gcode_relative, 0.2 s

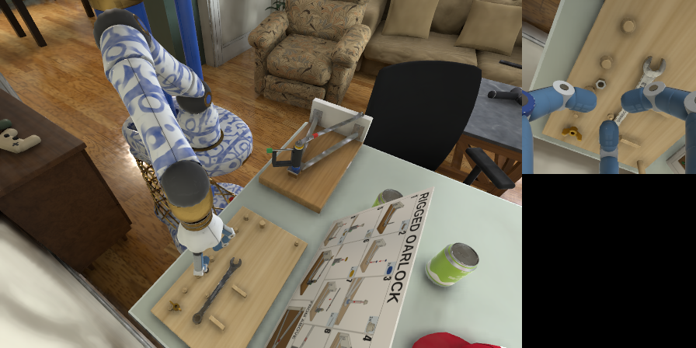R 373 -370 837, -1 2 -100, 100 -9 -1, 25, tips 0 -21 133, 18 10 133, -18 10 132. Base. Camera 605 -555 1407, -32 60 -74, 87 49 2

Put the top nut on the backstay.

G91 G1 X-1.5 Y-11.1 Z-29.1 A-0.2 B-0.1 C-2.4 S25.0
